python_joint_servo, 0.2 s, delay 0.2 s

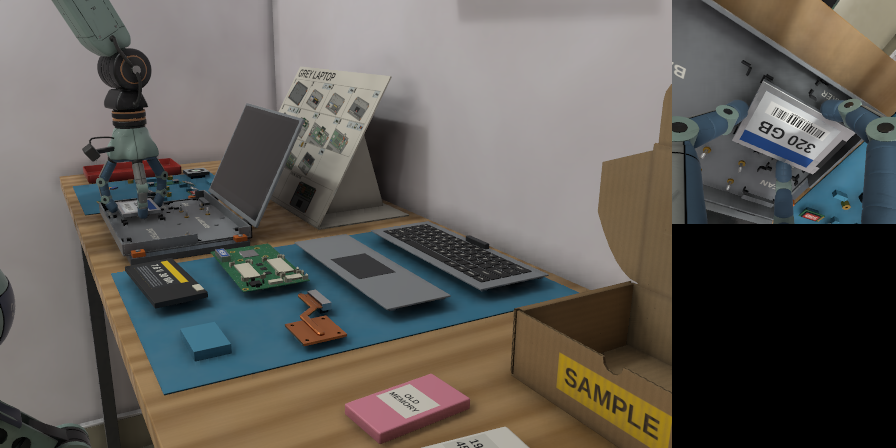R joints -13 4 137 -4 30 -74, 281 73 33, 0 0 -100, -1 100 1, 76, tips 0 -45 146, 40 24 146, -41 23 147. Torso joints 210. Base. Camera 99 -1183 345, 41 87 -28, 90 -43 -2
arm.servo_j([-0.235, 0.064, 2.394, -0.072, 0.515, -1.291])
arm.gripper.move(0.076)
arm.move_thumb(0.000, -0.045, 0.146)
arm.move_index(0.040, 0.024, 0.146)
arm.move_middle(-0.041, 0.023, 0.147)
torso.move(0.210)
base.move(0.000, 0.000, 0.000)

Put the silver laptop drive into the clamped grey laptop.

arm.servo_j([-0.235, 0.073, 2.395, -0.073, 0.505, -1.282])
arm.gripper.move(0.061)
arm.move_thumb(0.000, -0.037, 0.145)
arm.move_index(0.023, 0.019, 0.143)
arm.move_middle(-0.024, 0.017, 0.144)
